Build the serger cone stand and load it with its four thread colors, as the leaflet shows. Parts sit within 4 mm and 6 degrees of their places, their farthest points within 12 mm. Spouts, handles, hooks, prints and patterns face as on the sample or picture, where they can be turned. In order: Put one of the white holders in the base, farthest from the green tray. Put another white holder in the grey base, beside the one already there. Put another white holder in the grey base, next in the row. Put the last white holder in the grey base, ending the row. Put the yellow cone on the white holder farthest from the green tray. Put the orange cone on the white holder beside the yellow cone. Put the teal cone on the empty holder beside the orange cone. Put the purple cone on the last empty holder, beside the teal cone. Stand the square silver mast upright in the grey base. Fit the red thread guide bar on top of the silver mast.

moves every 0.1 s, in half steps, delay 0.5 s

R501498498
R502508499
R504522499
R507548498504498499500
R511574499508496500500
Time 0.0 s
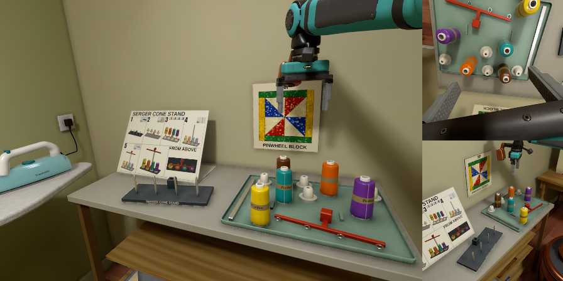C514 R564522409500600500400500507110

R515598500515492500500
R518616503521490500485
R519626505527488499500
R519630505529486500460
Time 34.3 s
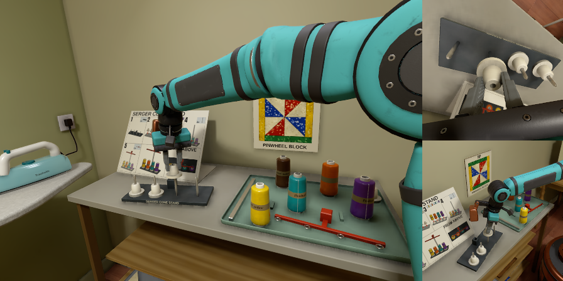C514 R467566424492597521407500464028

R501548496
R501540496
R501528498
R502518499
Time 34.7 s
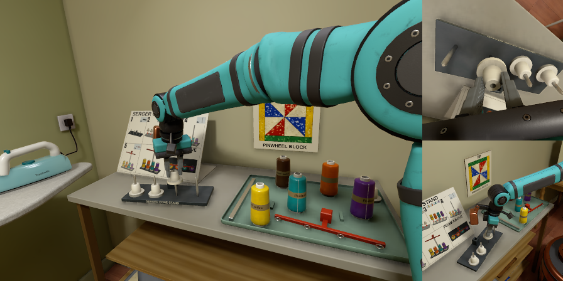C514 R467572424492597521407500464028

R502508499
hold
hold
hold
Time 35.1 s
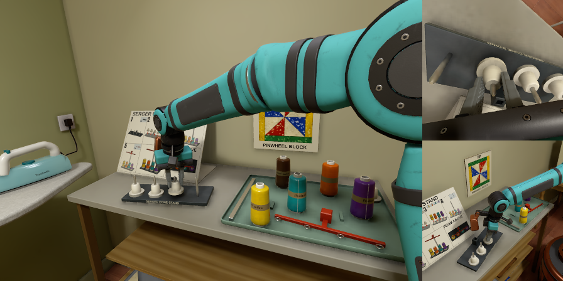C514 R467581424492597521407500464028

R501498498500500500518
hold
hold
hold
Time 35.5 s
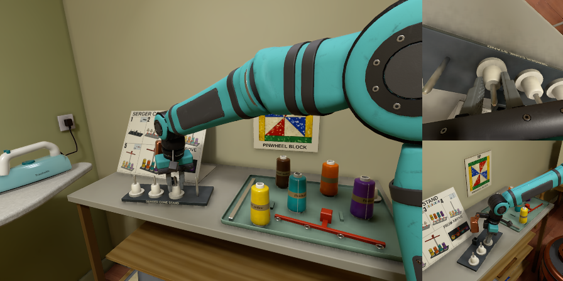C514 R467583424492597521407500464028

R502494499
R502480499
R502462499
R503432497
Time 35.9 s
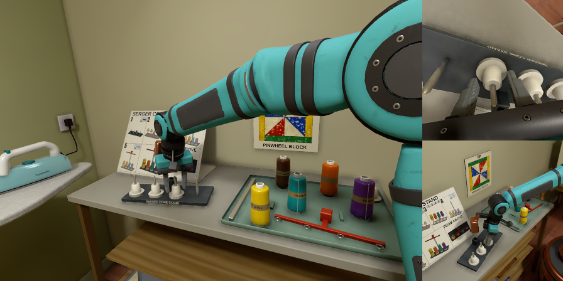C514 R467583424492597521407500464046

R509410496
R531396492500502500500
R559394490500504500500
R591412486500506500500
R615432483502508501500
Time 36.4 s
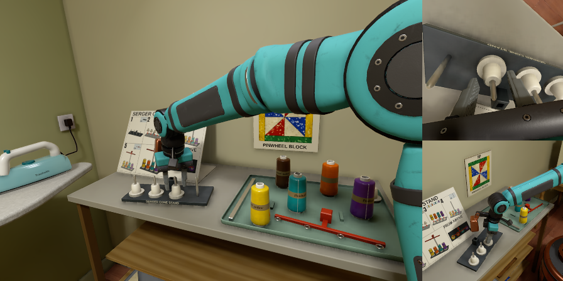C514 R467580424492597521407500464046

R628454480502512501500
R637468479502514499500
R639480479502516499500
R640488477502518499500
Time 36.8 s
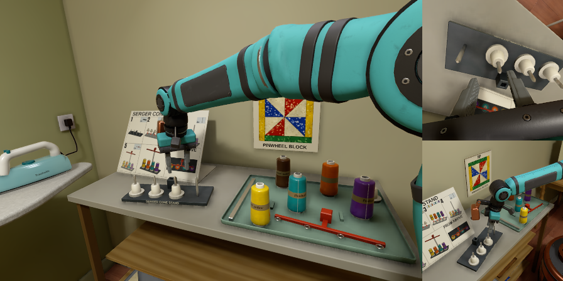C514 R473564424492597521406500466046

R640494477502520501500
R641496478502520501500
R641496480502520499500
R641498480502522499500
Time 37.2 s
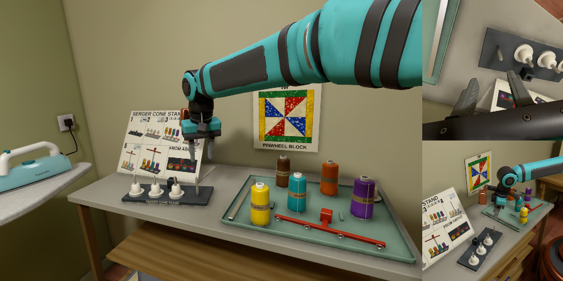C514 R494556421493597522404500472046

R641498478502522499500
R641498478502522499506
R641498478502520499500
R641496480502520499500
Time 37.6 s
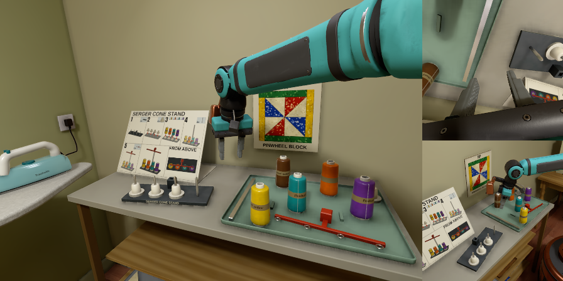C514 R517556417495597524402499482046

R641498480502520499500
R639496479502520499500
R639498479502520499500
R641498480502522499500
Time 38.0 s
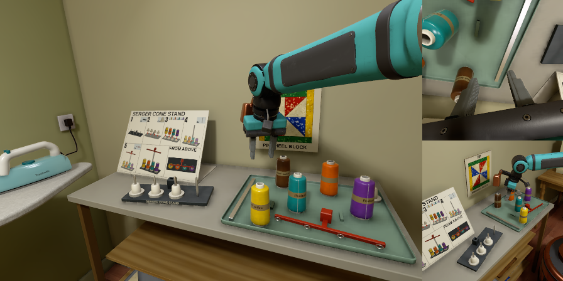C514 R540556414498597525400499495046

R641500478503522497500
R641502480503520497500
R639506479503518497500
R638510481502516499500
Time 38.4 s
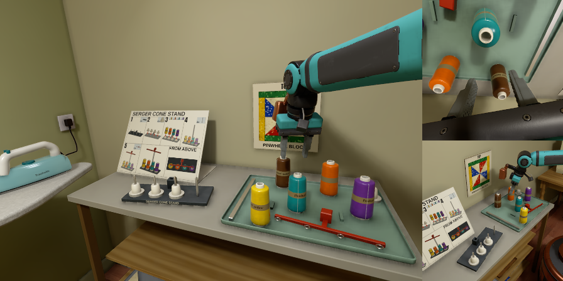C514 R563556411501596527400499506052

R638522483502512499500
R632534483501510498500
R612552488
R587564495501504498500
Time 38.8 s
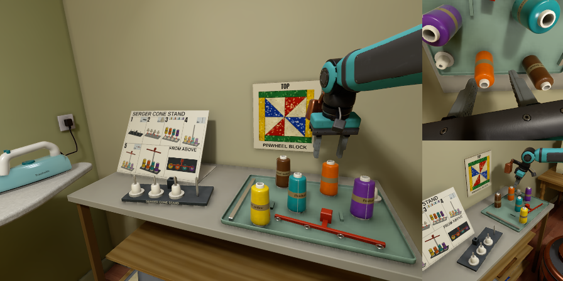C514 R586556407504596528402499518052

R554570501
R528568504
R509554505
R501540502
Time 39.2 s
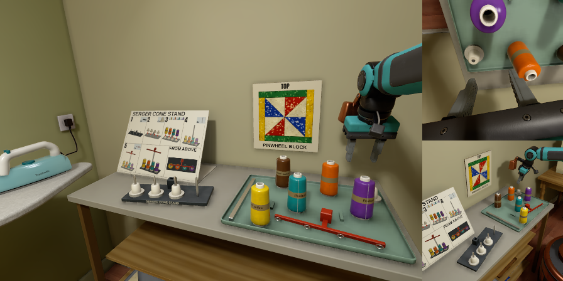C514 R608560404506596528403499525052

R499522502
hold
hold
hold
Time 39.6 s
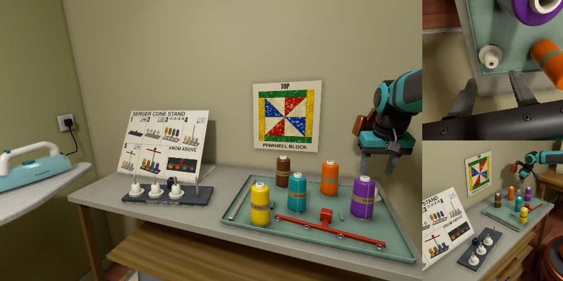C514 R617572404507596528403499526052

hold
hold
R499498498
hold
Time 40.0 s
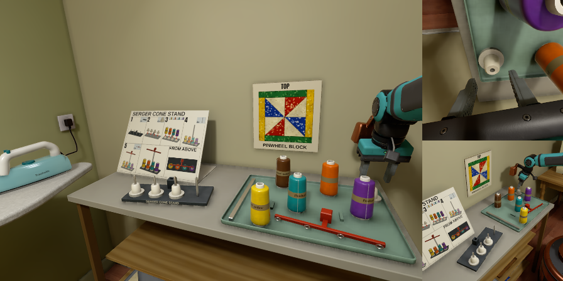C514 R618576405507596528403500526052

R497498497
hold
R498498499
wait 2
R500512500
R500526500
R501540502
R501544504
R501538504
R499530502
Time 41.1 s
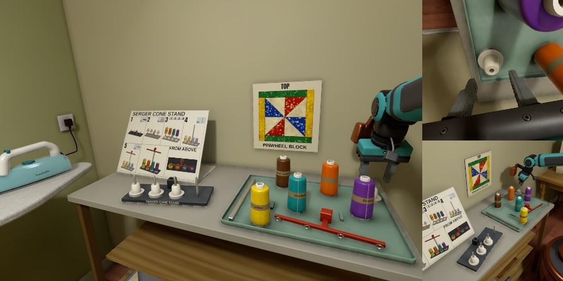C514 R617576405507596528403500526052

R500516500501502498500
hold
hold
R499498498500500500471
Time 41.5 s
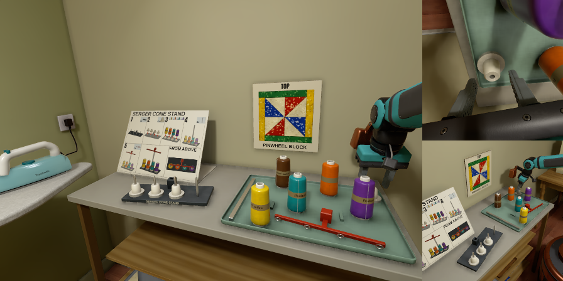C514 R617581406507596528403500526052

hold
hold
hold
hold
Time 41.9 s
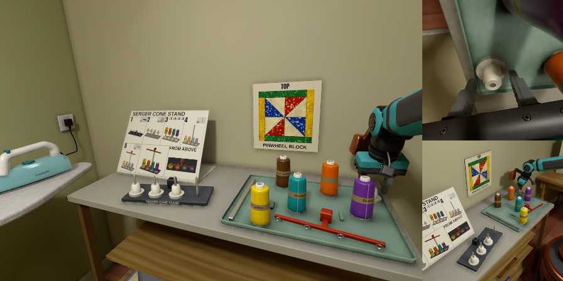C514 R618586406508596528404500527052

R501498498500500500493
hold
hold
R498482499
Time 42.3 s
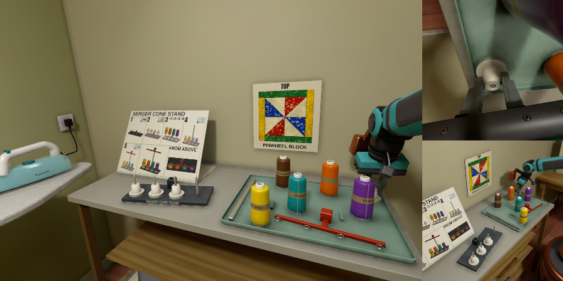C514 R618586406508596528404500526028

R498462499
R494432498
R490406499
R473388501500498500500
R455380504500496500500
R429386507500492500500
R409400507500492500500
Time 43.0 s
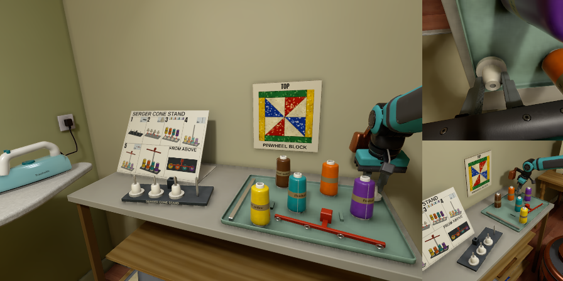C514 R617581406508596528404500527028

R389420510500490500500
R376440513500488500500
R368460512501486502500
R363474513501486502500
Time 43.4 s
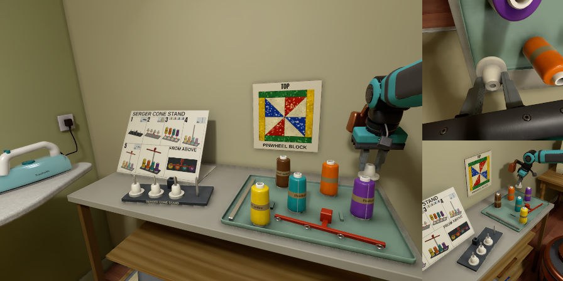C514 R613565407508596528403500525028

R359486512501486502500
R359492514499488502500
R359498514499488502500
R359500514499486502500
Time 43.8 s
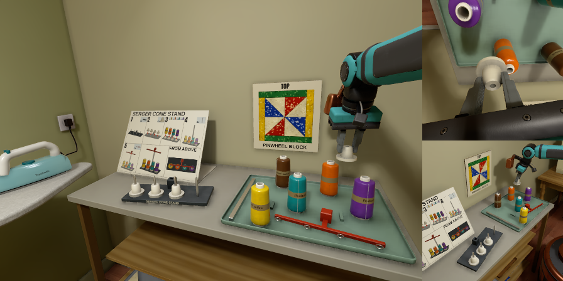C514 R595552409507596529402501520028

R359500514501486502500
R359498514501486502500
R359498514499486502500
R359500514499486502500
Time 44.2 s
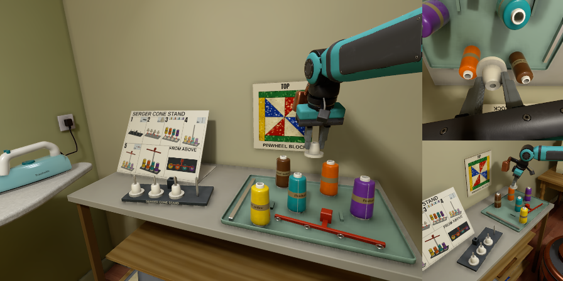C514 R572549411504596529401501512028

R359500514499486502500
R359502512499488502500
R359502514499488502500
R359504514500488500500
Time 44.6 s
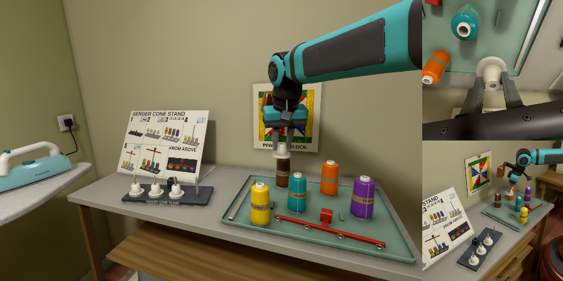C514 R549549414502595530400501505028

R359510514502488501500
R361516513501490502500
R368526512501492502500
R380536512499494502500
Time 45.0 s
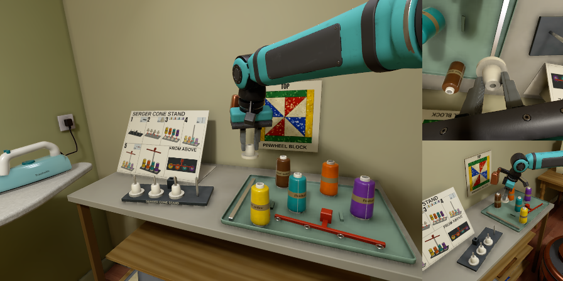C514 R525549416500596529400501497028

R404546510
R432552506
R462546502
R482536499
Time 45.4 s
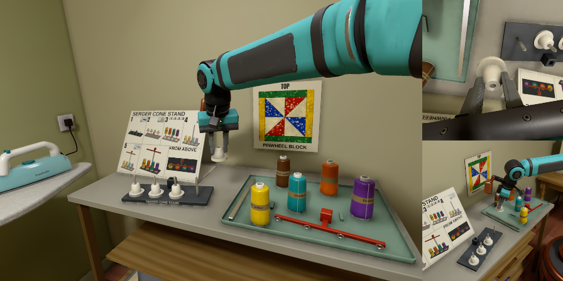C514 R502551419498596530400501491028

R494520498
hold
hold
hold
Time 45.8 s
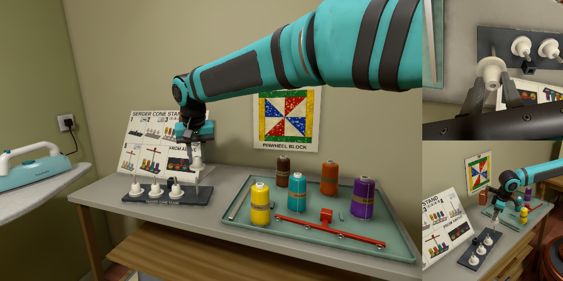C514 R486560421497596529401501489028

hold
hold
hold
R505498497
